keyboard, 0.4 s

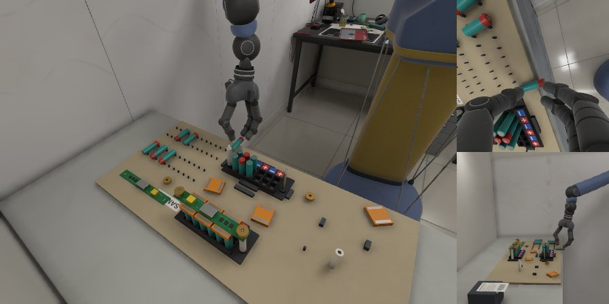R 12 470 601, -10 97 -24, 84 21 50, 32, tips 0 -28 176, 15 27 178, -15 26 178. Base. Camera 529, -3 67 74, 100 5 0

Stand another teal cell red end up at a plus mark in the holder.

> d3 r1 w9 k11 e11 j2 x6 thumb 0 1 0 index 0 -1 0 middle 0 -2 0
